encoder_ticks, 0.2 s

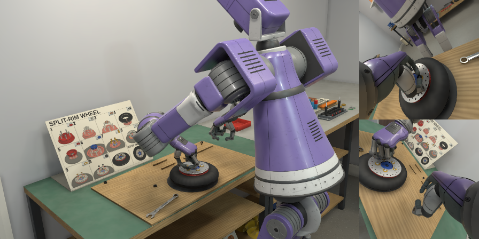R joints 68 70 -90 130 30 -46 50, 356 -177 122, 0 0 -100, 87 50 0, 12, tips 18 27 106, 17 66 108, 6 43 74, -10 40 66. L joints 61 23 -68 78 92 -92 -112, 357 33 68, 1 -14 -99, 93 38 -5, 4, tips 18 -33 106, 19 -59 108, 6 -45 63, -11 -43 55. Torso joints 517. Base. Camera -592 967 709, 69 -65 -31, -70 -71 -5
2817,2845,1029,3530,2388,1526,2619,12,18,27,106,17,66,108,6,43,74,-10,40,66,2746,2307,1271,2935,3100,1003,774,4,18,-33,106,19,-59,108,6,-45,63,-11,-43,55,517,0,0,2048

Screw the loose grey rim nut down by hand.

2817,2845,1029,3530,2387,1526,2620,12,18,27,106,18,67,108,6,43,74,-10,40,65,2667,2384,1347,3023,3102,1148,1010,7,18,-31,106,19,-61,108,7,-45,63,-11,-43,55,516,0,0,2048
